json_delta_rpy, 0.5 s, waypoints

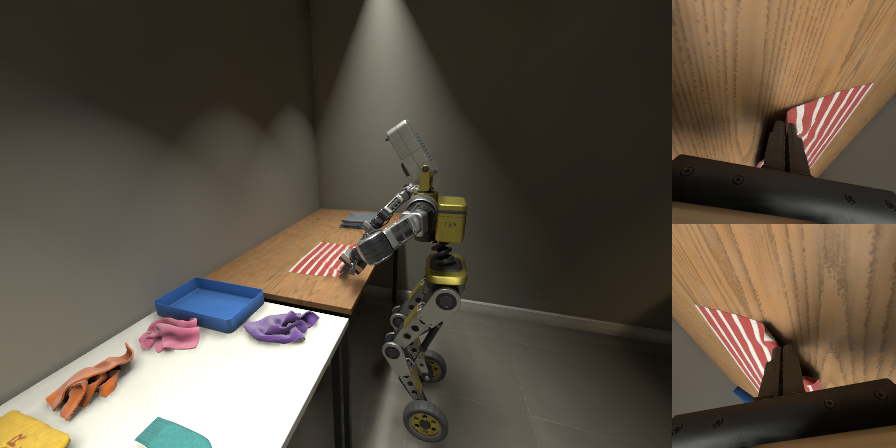R 388 -186 851, 58 31 -75, -79 0 -61, 2. L 370 181 851, 58 -31 -75, 79 0 62, 2. Base. Camera 0 1272 1430, 33 -90 -29, -94 -33 -3

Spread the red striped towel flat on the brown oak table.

{"right": {"position": {"x": 0.1, "y": -0.3, "z": 0.6}, "rotation": {"roll": 0.0, "pitch": -0.5, "yaw": 0.0}, "grip": 0.15}, "left": {"position": {"x": 0.5, "y": -0.2, "z": 0.8}, "rotation": {"roll": 0.0, "pitch": -0.1, "yaw": -0.1}, "grip": 0.13}, "base": {"forward": 0.1, "left": 0.0, "turn_left": 0.0}}
